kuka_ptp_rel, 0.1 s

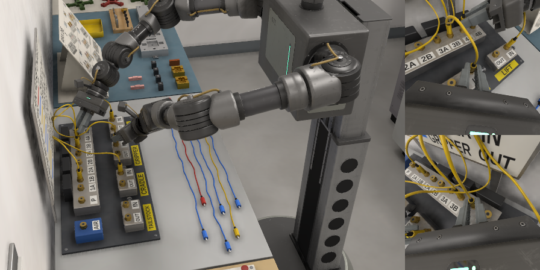R joints 78 31 -108 67 -14 5 -95, 744 -179 77, 55 54 -64, 70 -71 1, 12. L joints 82 4 -116 83 -16 -29 -70, 620 -107 78, 54 -54 -64, -71 -70 0, 12. Torso joints 756. Base. Camera 686 1341 1135, -19 -78 -59, -97 23 1

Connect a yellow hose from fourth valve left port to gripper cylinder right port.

R: PTP_REL {A1 -0.25, A2 -0.13, A3 -0.03, A4 -0.20, A5 0.18, A6 0.00, A7 -0.07}
R: GRIP(0.1)
L: PTP_REL {A1 -0.31, A2 -0.11, A3 -0.16, A4 -0.43, A5 0.32, A6 0.16, A7 -0.25}
L: GRIP(0.5)
